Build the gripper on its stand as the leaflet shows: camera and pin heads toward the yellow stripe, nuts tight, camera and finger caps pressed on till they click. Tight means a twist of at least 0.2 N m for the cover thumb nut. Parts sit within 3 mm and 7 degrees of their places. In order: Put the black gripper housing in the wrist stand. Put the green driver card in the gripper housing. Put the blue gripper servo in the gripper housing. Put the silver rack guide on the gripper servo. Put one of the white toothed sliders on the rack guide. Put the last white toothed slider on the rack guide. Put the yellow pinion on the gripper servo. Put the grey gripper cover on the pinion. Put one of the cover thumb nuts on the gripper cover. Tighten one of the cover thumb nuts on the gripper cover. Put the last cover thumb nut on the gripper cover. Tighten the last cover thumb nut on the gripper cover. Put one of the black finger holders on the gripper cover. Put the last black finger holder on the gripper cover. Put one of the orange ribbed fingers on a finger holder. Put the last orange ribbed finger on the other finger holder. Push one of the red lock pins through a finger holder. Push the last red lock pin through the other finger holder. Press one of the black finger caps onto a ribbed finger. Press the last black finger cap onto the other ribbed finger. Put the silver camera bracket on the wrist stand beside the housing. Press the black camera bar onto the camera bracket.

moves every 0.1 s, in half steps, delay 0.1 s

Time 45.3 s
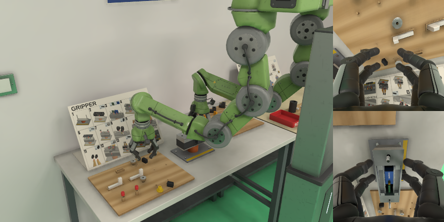C523 R538656568497600499559501419066t518459646i518541646m482541647r482460646e610611543 L472664514494599515409501459029t518522646i518477645m482478646r482522646e545614473

R544460532492500509500 L477542493501454504500t500502501m500498501r500502501
R572464551485500517500 L492524496501478504500i500495502
R590462565483500523500
R603464572481500527500
R603466572479498529500 Lr500501500
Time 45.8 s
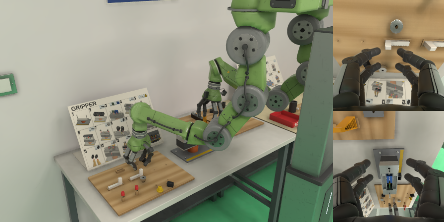C523 R555646581481597487559501419072t518456646i518544646m482544646r482457646e623611542 L468670513490598514419500441032t518524647i518476646m482476646r482524646e545615473

R596470570479498526500
R588474566481500522500
R570478552487500515500
R549486535492500509500
R526492518496500505500
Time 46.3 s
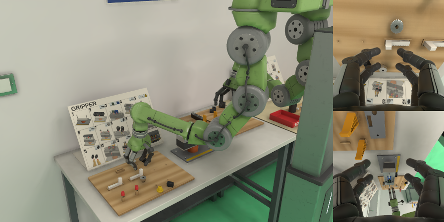C523 R575640596464589474559500419072t518456646i518544646m482544646r482457646e628606545 L468670513490598514419500441032t518524647i518476646m482476646r482524646e545615473

hold
hold
hold
hold
hold
